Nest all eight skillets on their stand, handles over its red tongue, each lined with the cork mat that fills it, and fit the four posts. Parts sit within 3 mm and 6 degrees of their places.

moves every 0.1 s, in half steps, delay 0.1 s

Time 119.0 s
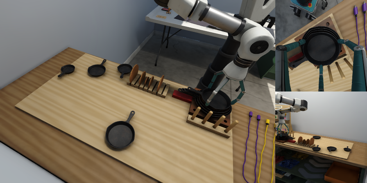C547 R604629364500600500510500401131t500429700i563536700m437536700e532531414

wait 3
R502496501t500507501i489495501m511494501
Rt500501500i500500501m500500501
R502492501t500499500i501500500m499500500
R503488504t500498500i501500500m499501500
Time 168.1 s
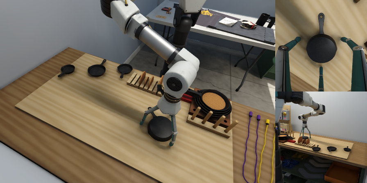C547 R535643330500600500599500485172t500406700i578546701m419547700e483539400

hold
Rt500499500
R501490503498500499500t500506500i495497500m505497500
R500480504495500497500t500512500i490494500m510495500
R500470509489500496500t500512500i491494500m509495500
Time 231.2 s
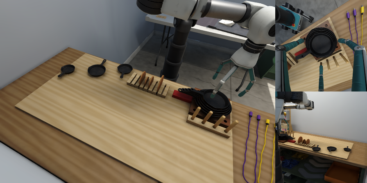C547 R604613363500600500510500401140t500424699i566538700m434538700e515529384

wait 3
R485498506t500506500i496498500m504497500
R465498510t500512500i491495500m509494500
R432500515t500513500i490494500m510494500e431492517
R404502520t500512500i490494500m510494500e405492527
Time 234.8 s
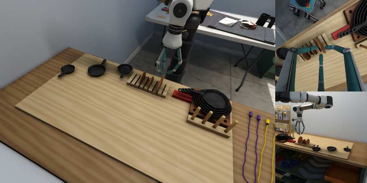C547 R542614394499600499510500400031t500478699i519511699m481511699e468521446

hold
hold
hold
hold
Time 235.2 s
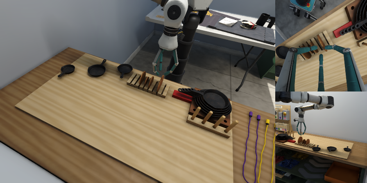C547 R536616393501600500509500400031t500478699i519511699m481511699e466520446

hold
hold
hold
hold
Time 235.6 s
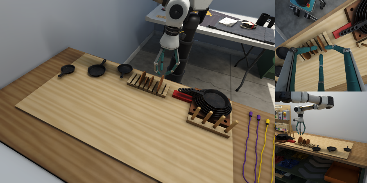C547 R539615393500600500509500400031t500478699i519511699m481511699e467521446

hold
R502510501t500504500i496498500m503498500 B500500500
R503522502t500504499i495497499m504497499
R506536501t500501500i499499500m501499500
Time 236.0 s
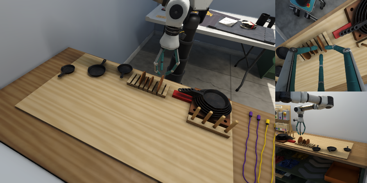C547 R539617393500600500509500400025t500481699i516509699m483509699e468521445

R506544501t500502500i498499500m502499500
R503542502t500506499i492496498m508496498
R502534501t500501500i498499500m501500500
R501522503i502501501m498501501
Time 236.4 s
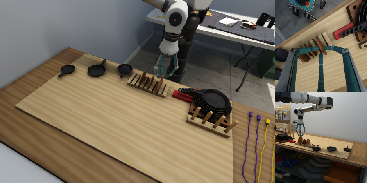C547 R539623393500600500509500400015t500485698i511506698m488507698e469523444

hold
hold
Ri501501500
hold
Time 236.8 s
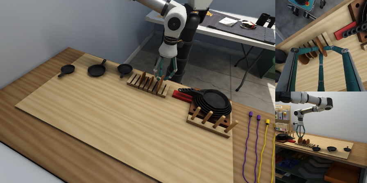C547 R539625393500600500509500400023t500482699i515509700m485509699e469524444

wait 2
Rt500504500i496497500m504498500
R503496502
Rt500504500i496497500m504498500
Rt500504500i495498500m504498500
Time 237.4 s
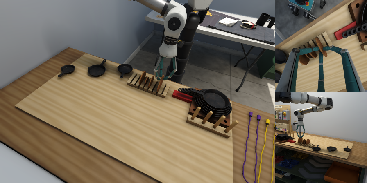C547 R539625393500600500509500400014t500486699i511506700m488507699e469524444

Rt500504500i495498500m504498500
R502498501t500504500i495497500m504497500
Rt500500501i500500499m501500500
Rt500505498i491495496m508497497
R502496501t500511495i483490492m515493493
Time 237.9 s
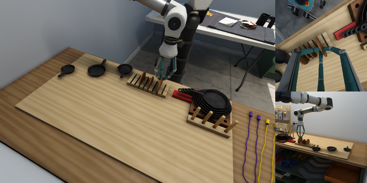C547 R539625393500600500509500400008t500489700i510506700m491504700e469524444

R503490504t500516493i477487489m520490490
R503474504t500513495i477486489m517494493
R503456504501500498500i477485489
R506430501498500492500i479486490m516496494
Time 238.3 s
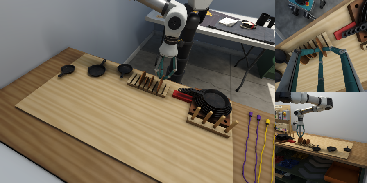C547 R539623393500600500509500400001t500493697i508505699m495501697e469523444

R514408496493500484500
R537404486488500477500
R566412475486500472500
R592432462485500469500i479485490m517497494
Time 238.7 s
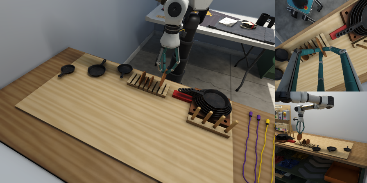C547 R543610391509599495509495401001t500493697i508506699m495501697e466519449

R606452453483500468500
R615472449483500468500m517498494e515504469
R619484450484500466500e520510463
R621494451484500466500e525516459
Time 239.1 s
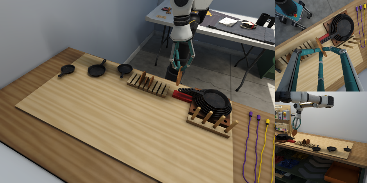C547 R561603383526596487507485401001t500494697i509505699m495501698e469520443

R621502451484500466500i479484489m517499494e527524460
R619508450484500466500e529528459
R619512450485500464500
R616522452485498464500i478487490m516492492
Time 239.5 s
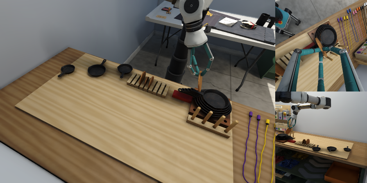C547 R581603373543588480504476403001t500494697i509505699m496501698e475524435

R609530455484498466500
R582538468488500473500
R555540480491500479500
R530528491494500485500
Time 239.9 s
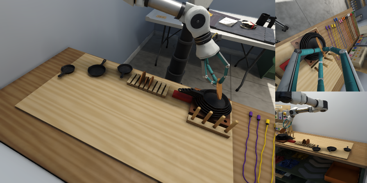C547 R599608365558577474499468405001t500493697i508506699m495500697e480532430

R513516498
hold
hold
hold
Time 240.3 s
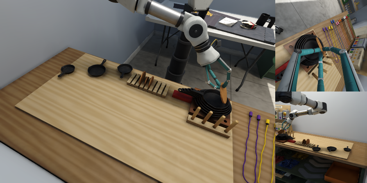C547 R601610365561574473498467406001t500493697i508506699m495500697e481534430

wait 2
R503502502496498503500
R506506501494494503500
R506514501491490504500i480486490
R507520499490490506500
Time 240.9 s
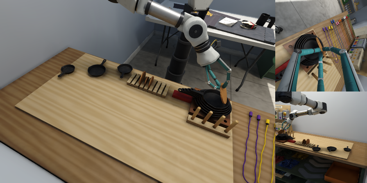C547 R601611364561574472501465407001t500493697i508505699m495500697e481535430

R506524501491492504500
R505522503
R503514502
hold
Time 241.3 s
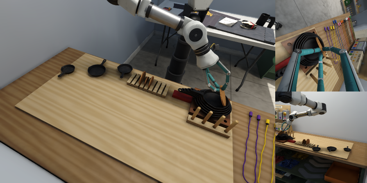C547 R602615364561574472505461408001t500493697i508505699m495500697e482537429

hold
hold
hold
R500500504503502499500t500506498i490493496m509496497
